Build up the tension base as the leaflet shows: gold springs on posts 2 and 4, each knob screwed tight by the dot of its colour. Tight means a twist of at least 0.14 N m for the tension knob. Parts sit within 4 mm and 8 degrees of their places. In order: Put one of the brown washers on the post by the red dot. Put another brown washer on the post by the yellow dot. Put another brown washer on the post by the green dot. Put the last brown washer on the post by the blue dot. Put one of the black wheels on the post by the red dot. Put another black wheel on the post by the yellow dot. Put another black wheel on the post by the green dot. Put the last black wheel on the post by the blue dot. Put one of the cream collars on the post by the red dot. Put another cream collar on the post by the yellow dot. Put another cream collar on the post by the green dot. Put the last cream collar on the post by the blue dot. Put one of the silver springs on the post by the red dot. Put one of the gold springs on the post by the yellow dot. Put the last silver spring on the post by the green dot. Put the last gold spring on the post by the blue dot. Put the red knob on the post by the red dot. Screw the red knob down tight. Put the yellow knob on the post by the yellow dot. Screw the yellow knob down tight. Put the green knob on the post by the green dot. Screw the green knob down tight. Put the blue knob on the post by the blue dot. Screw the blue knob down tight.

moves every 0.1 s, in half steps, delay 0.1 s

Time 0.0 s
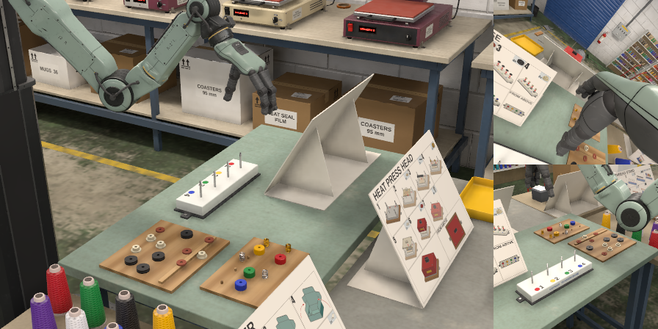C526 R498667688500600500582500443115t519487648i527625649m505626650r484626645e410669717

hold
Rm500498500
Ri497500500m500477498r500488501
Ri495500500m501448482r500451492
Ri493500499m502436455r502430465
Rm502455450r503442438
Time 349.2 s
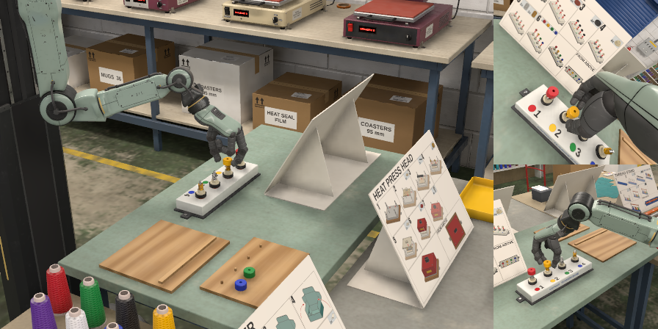C526 R481723721500600500594500466034t519529648i531583650m508583650r486548580e366679720

R501482498
R503480481500502500500
R505480460500506500500
R509484435500512500500
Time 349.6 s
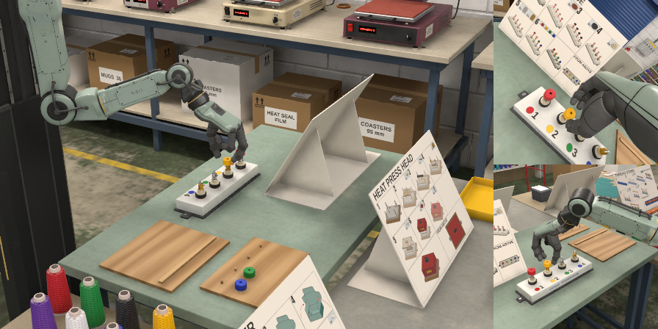C526 R481719719500600500594500465034t519530648i531583650m508583650r486548580e367679720

R510490415500516500500
R512494403500516500500
R511498395500518500500
R512500394497518501500
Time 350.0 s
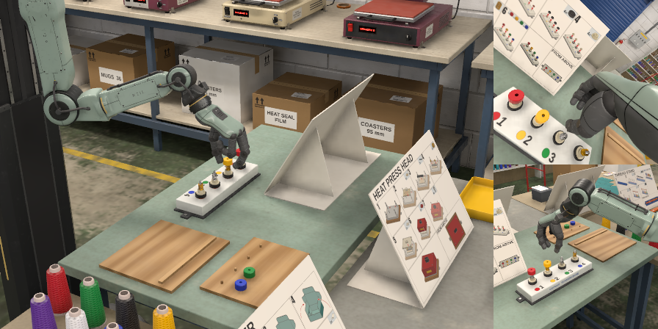C526 R483717702500600501590500456034t519530648i531583650m508583650r486548580e371679719

R512502394497518501500
R514504395498520499500
R512506394498520499500
R512508394497518501500
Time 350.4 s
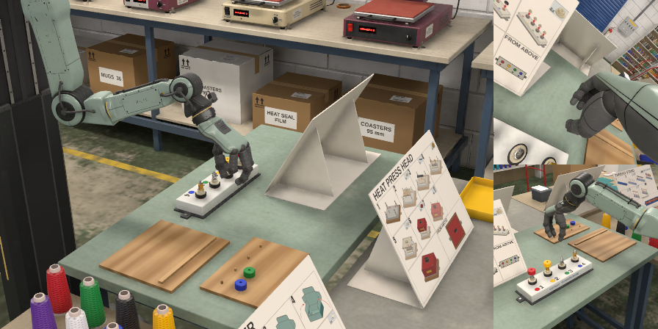C526 R486717678500600501582501443034t519530648i531583650m508583650r486548580e378679716

R512508394497518501500
R514510395498520499500
R514510395498520499500
R514512395498518499500
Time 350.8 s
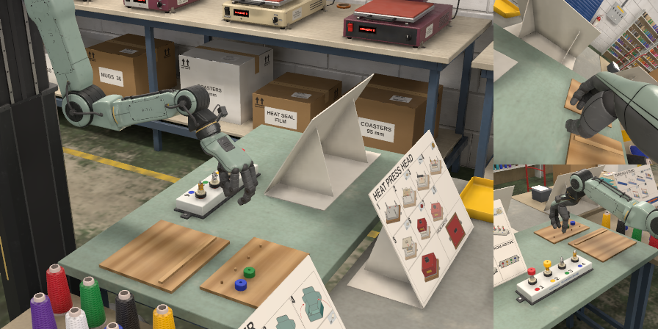C526 R489719655500600501574501432034t519530648i531583650m508583650r486548580e388676709

R514514395496518498500
R513518396497520501500
R512520398497520501500
R513524401496518498500
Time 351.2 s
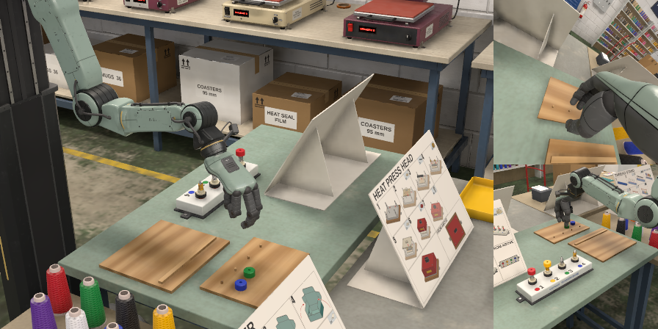C526 R491723632499600502563502422034t519530648i531583650m508583650r486548580e398672699

R512528407496516498500
R509530421498514499500
R508532441498510499500
R506532463498506499500
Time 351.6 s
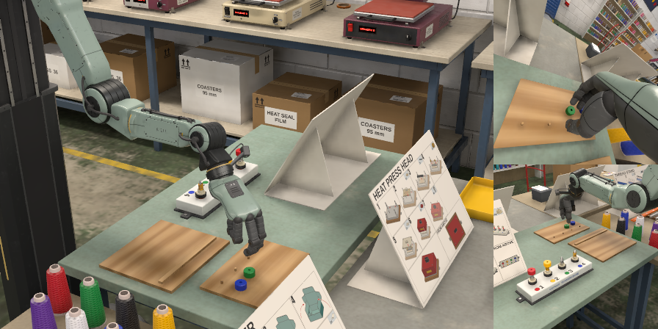C526 R494729611500600501553501415034t519530648i531583650m508583650r486548580e407665687

R504528479498504499500
R502520492
hold
R502504501
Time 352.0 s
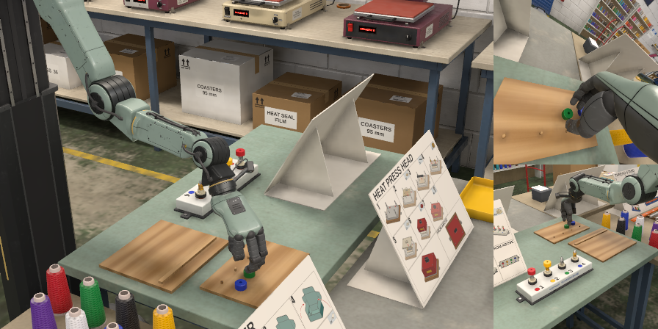C526 R494735605500600501550501414034t519530648i531583650m508583650r486548580e410661683

hold
hold
hold
R504508502
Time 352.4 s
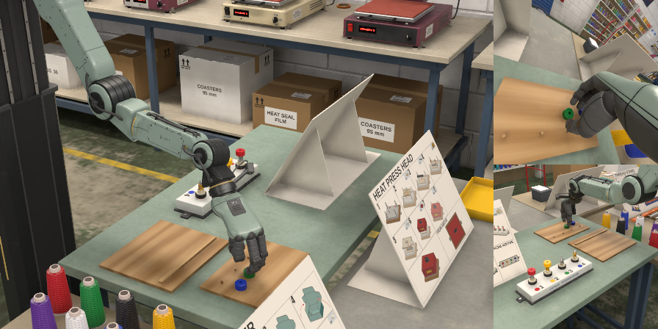C526 R495735605500600501550501414034t519530648i531583650m508583650r486548580e410661683

R506518501
R504522500
R503520499
R500514500
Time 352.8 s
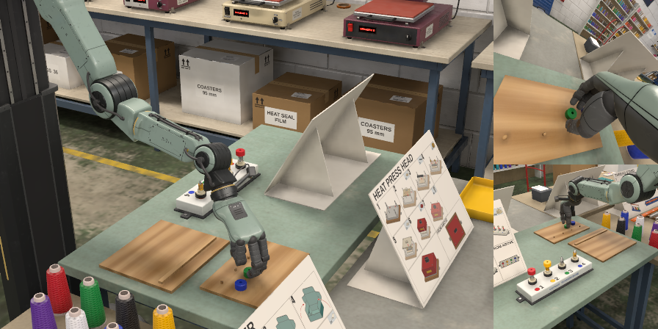C526 R495738605500600501550501414034t519530648i531583650m508583650r486548580e412660682

R499508502
hold
hold
hold
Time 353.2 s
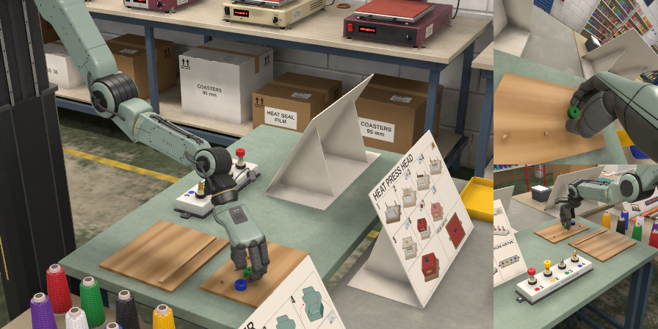C526 R496741605500600501550500414034t519530648i531583650m508583650r486548580e412660682

hold
Rt500503500i500498500m500496499
Rt500504500i500496500m500494499
Rt500504500m500495500
Rt500504500i500496500m500496500
Rt500503500i500496500m500496500
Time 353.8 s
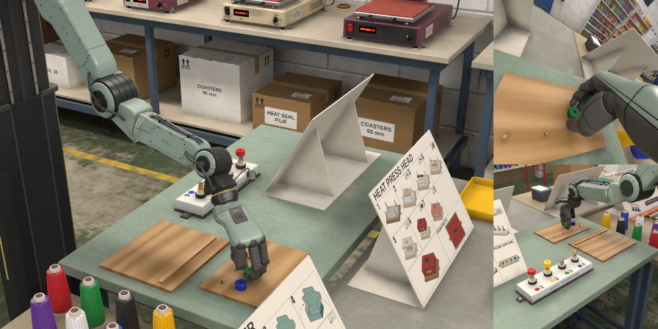C526 R496741605500600501550500414026t519533648i531579650m508578650r486548580e412660682

Rt500503500i500496500m500495500
Rt500499500i500496500m500501500
Ri500496500m500501500
Rt500503499i500500499m500498499
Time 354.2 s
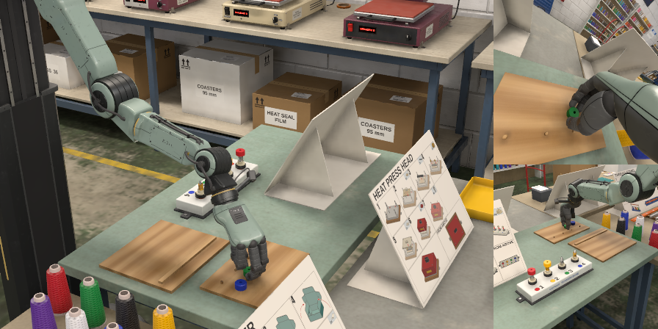C526 R496741605500600501550500414022t519534649i531575650m508575650r486548580e412660682

Rt501509498i500499499m500495498r500500498
Rt501508499m500496499r500500496
hold
Ri499497500m500496499r500500496
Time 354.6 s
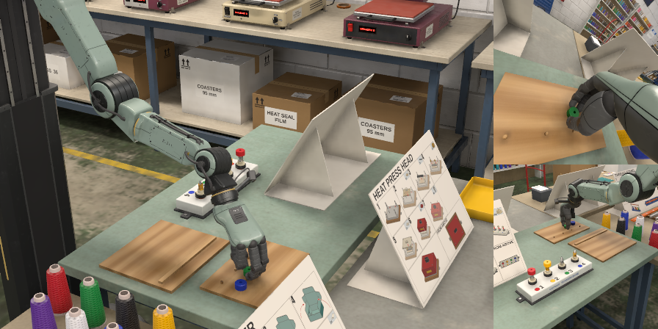C526 R496741606500600501550500414020t520536648i531575649m508575650r486548578e412660682

Rr500500497
R500494500t500507498i499496499m500495498r500500497
R500486500r500501497
R499474506500498500500t500508498r500501497
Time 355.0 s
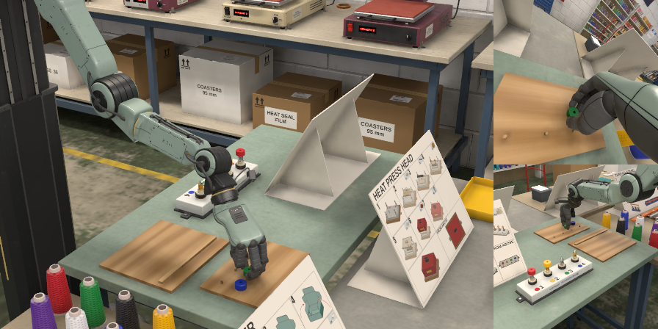C526 R495740606500600501550501414020t520536649i531575650m508575650r486548573e412660682

R496462516499494502500
R491456534500488500500r500501497
R487458556500480500500t501510498m499495499
R482464574500474500500i500496499r500501498
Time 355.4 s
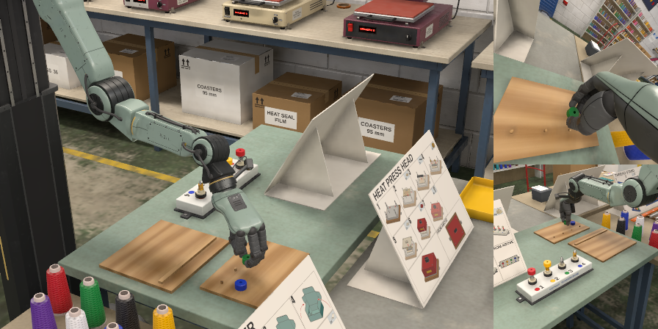C526 R495732609500600500554500416020t520536649i531575650m508575650r486550570e408664686

R479470588500470500500m500494498r500502499
R477474596502466501500
R477478601502464501500
R478480603502464501500
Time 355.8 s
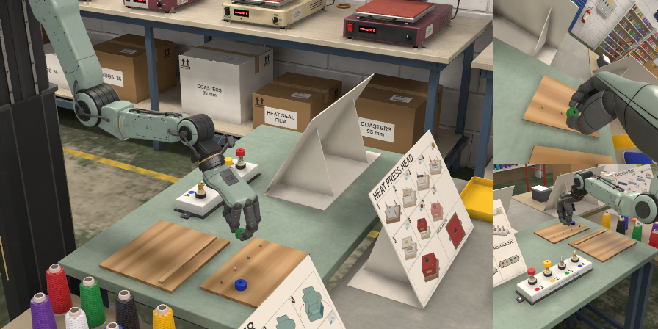C526 R490725628500600499571499430019t520536649i531575650m508575650r486552568e396672697

R476484603502464501500
R476486603502464501500
R475488604502464501500
R477490605504462502500
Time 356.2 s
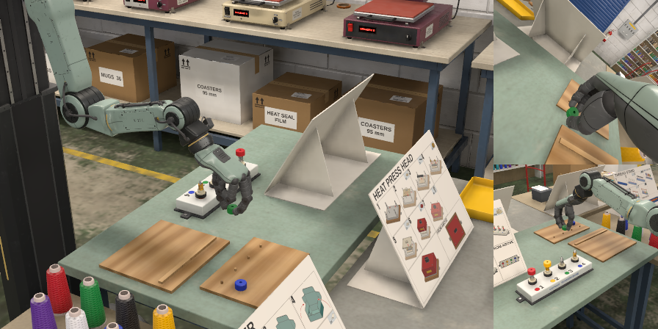C526 R485721650500600499588499452019t520536649i531575650m509575650r486552568e385677708

R476492603504462502500
R476492603502464501500
R477494605502464501500
R477496605502464501500
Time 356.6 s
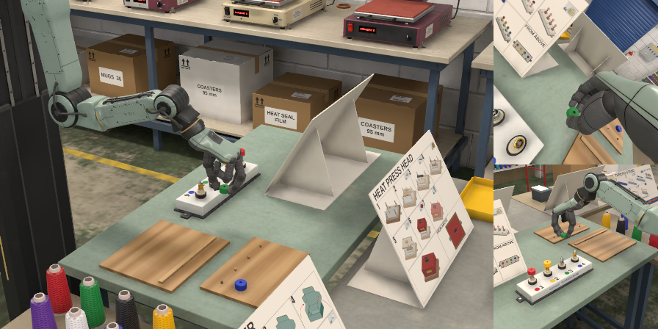C526 R480719673500600499597500478019t520536649i531575650m509575650r486552568e375679715

R476498598502464501500
R478500590504466500500
R482502578504472500500
R486502562502478501500
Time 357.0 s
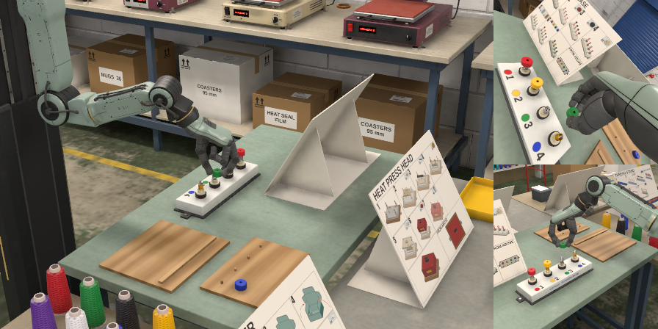C526 R474718695500600499600500504019t520536649i531575650m509575650r486552568e366679720

R490506546502484501500
R495508531502490501500
R497508514
hold
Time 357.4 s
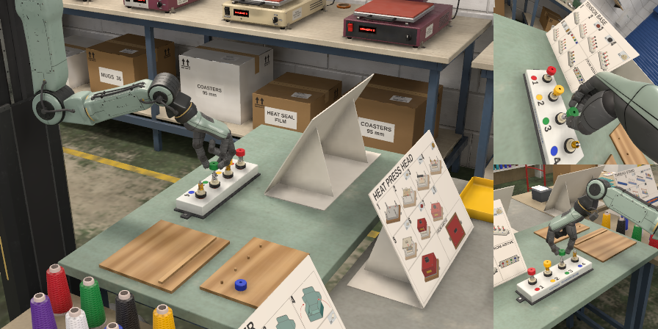C526 R472719705500600499599500517019t520536649i531575650m509575650r486552568e363679721

R500502500503498499500
hold
R500500500500500500500
hold
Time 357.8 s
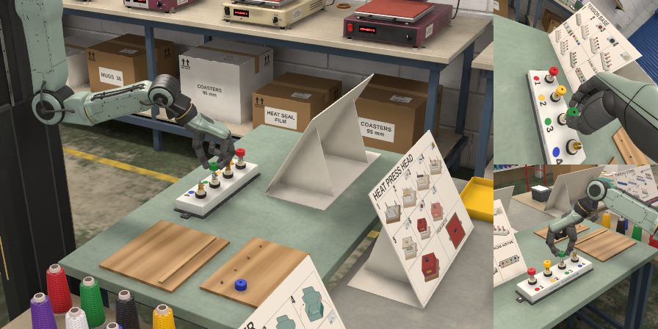C526 R472720706500600500598500518019t520536649i531575650m509575650r486552568e363679721

hold
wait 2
R501504498t499510497i499496499
R501508498
R500512500
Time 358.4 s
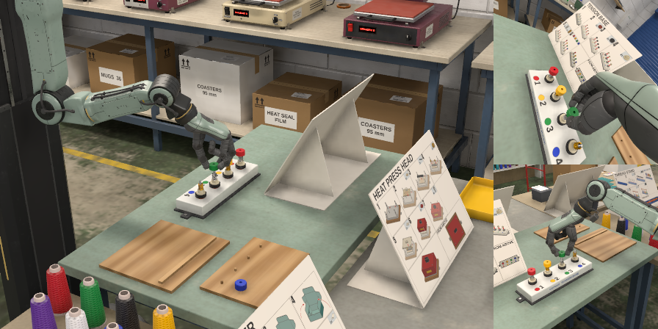C526 R472720706500600500598500518019t520536649i531575650m509575650r486552568e363679721

R498512499
R498508499
hold
hold
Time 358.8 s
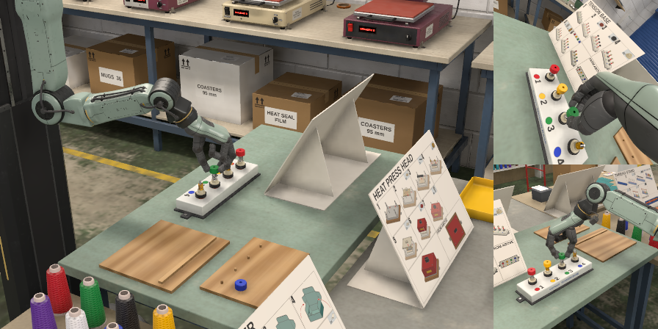C526 R472722706500600500598500518019t519537648i531575650m509575650r486552568e362679721

R500500500500524500500t501510497i499495498m499493497
R500500500500546500500t501511497
R498500499500552500500t501512497
R498500499500554500500i499495499
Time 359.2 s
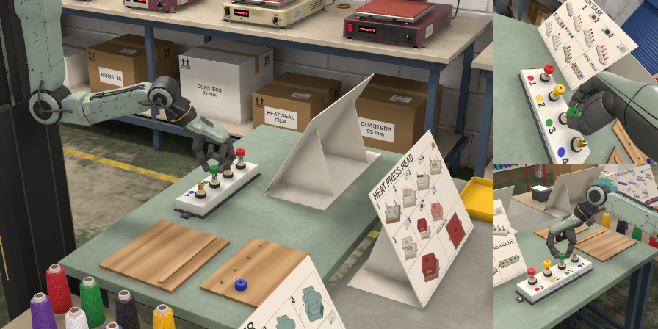C526 R472722706500600500600500500019t519536648i531575649m508575650r486552568e360679722

R500500500500554500500
R500500500500554500500t500511497m500492497
R499500502500554500500
R499500502500556500500
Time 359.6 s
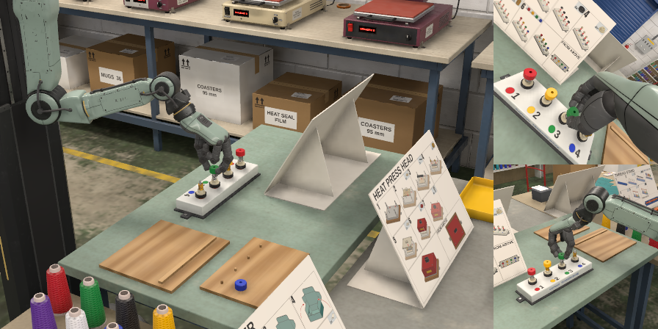C526 R472722706500600501592500460019t520537648i531575650m508575650r486552568e358679721

R500500500499558502500
R500500500499562502500
R499500502499568502500
R499502502499574502500
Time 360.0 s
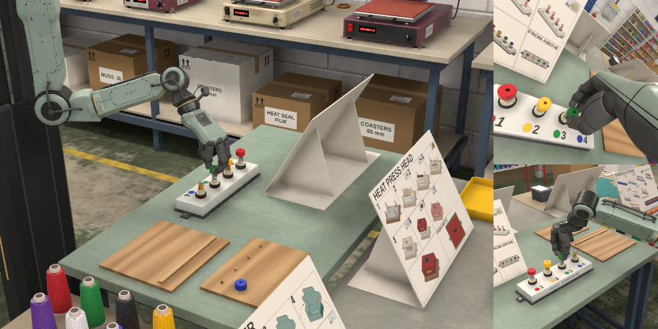C526 R472722706500600500565500424019t519537648i531575650m508575650r486552568e364679720

R500502500502580501500
R500500500502582501500
R502500501501582503500
R502500501501560503500
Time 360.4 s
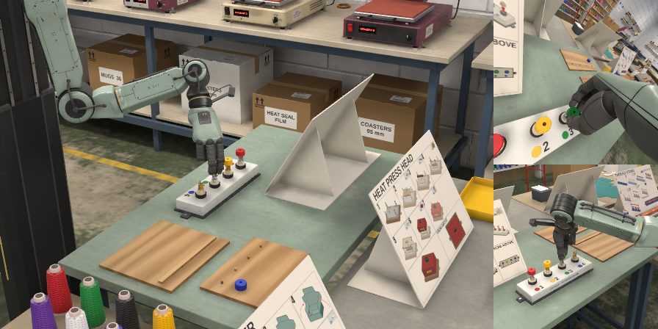C526 R472722706501600500510500401019t520537648i531575650m508575650r486552568e380678722

R500500500499526502500
hold
hold
R499502502502498501500t501508498i499496499m500495498
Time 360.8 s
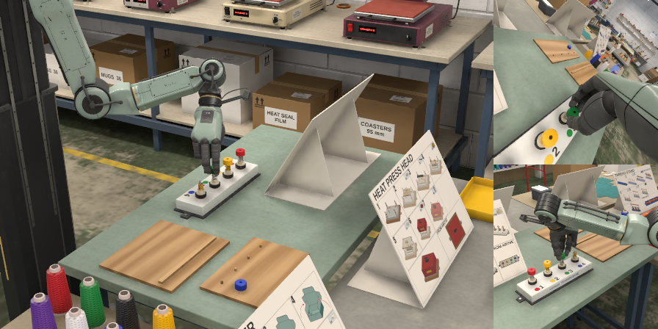C526 R472722706500600499483500402019t519537648i531575650m508575650r486552568e389677724

Rt500502500i500499500m500499500
R499502502500496500500t500499500i500501500m500501500
R499504502
R501504503500496500500t500499500i500501500m500501500
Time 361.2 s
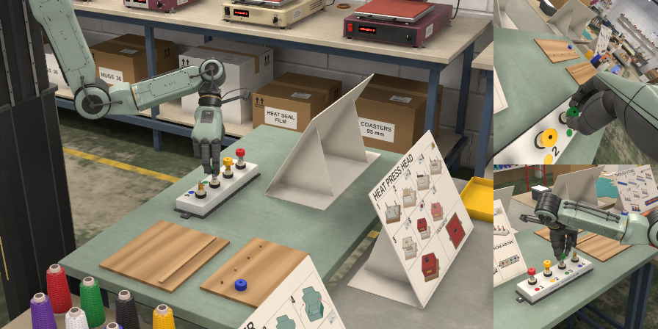C526 R472722706500600500484500401021t519536649i531576650m508576650r486552568e389677724

R501502503502490501500t500499500i500501500
R500500500502460501500t500496500i500503500m500503500
R498500499501430498500t500497500i500503500m500504500
R497500501501420498500
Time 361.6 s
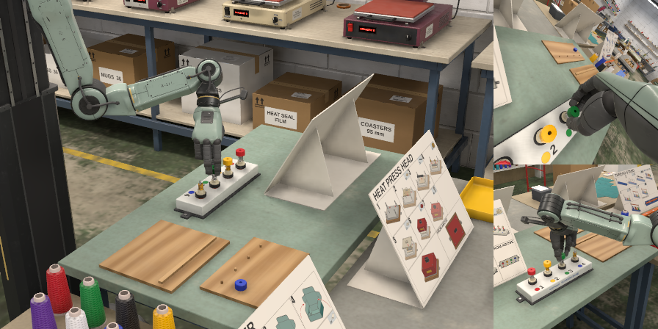C526 R472723706499600500498500400025t519534649i531578650m508578650r486552568e385678723

R496498500501418498500r500499501
R499498497499422497500t500499500r500498505
R501500498499428497500r500497508
R501500498499434497500r500497508
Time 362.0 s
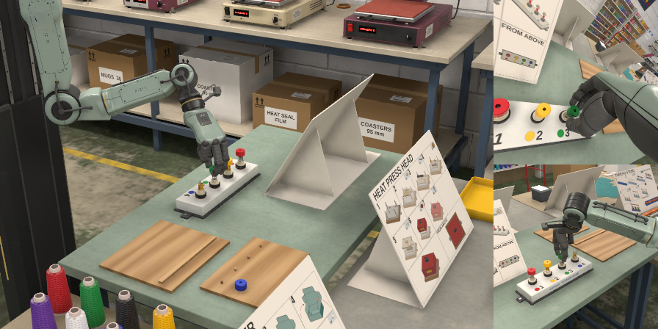C526 R472723706499600500556501417030t519532648i531580650m508581650r486551569e368679720

R499498497501440498500r500499506
R498498499501444498500r500500504
R498498499502446496500
R499500497501446498500
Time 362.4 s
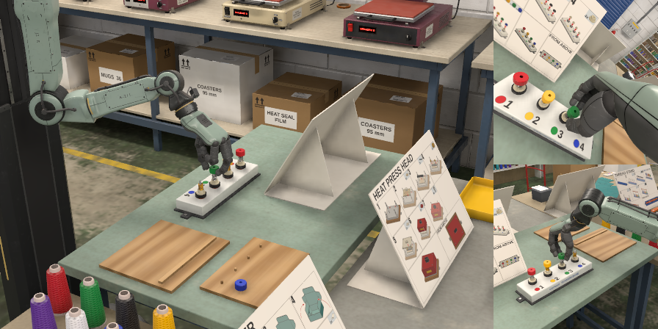C526 R472723706499600500588501452030t519531648i531580650m508581650r486548578e359679720

R501500498501448498500
R501500498501448498500
R501500498500446500500
R501498498500446500500
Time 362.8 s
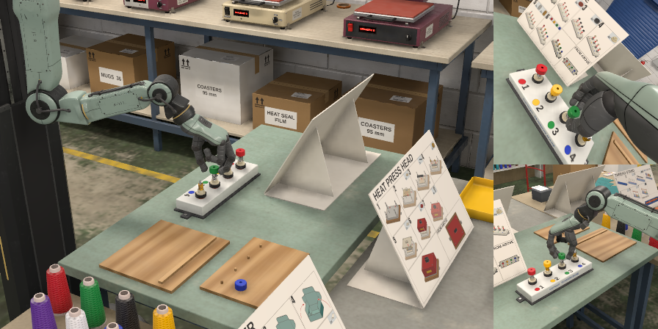C526 R472723706500600500600500491030t519531648i531580650m508581650r486549579e358679722

R499500497500444500500
R499500497500440500500
R501500498500436500500
R502500496502430501500
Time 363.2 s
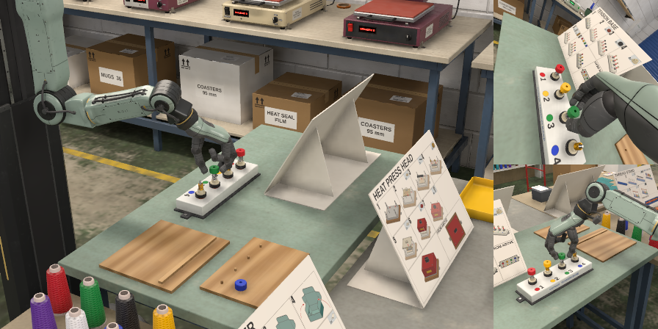C526 R472723706500600499594500534030t519531648i531580650m508581650r486549579e365679720

R502500496501424503500
R503500499499420502500
R503500499499416502500
R501500498501414503500
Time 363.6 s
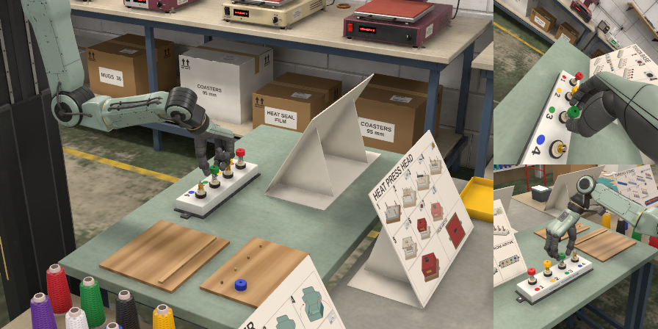C526 R472723705501600499560500580030t519531648i531580650m508581650r486549579e380678714

R503500499501414503500
R502500501501432503500
R500498500501466503500
hold
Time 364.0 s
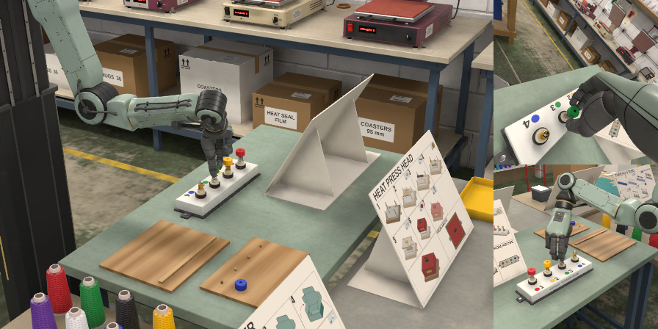C526 R472723705501600500504500600030t519531648i531580650m508581650r486549579e397674707

R497500501499500502500
hold
Rt500503500i499496500m500496500
R502500501499502502500t500505500i499494500m500494500
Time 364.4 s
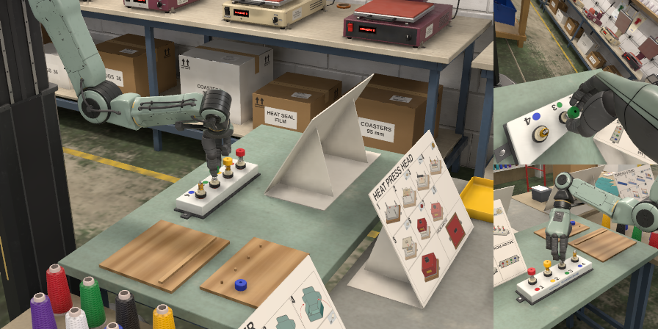C526 R472723705500600500500500600030t519531648i531580650m508581650r486549579e398673707

Ri500494499
R500500500500504500500t500504500i500499499m500499499
Rt500499500i500498499m500498499
R499500497500504500500t501504499i499496500m500496499
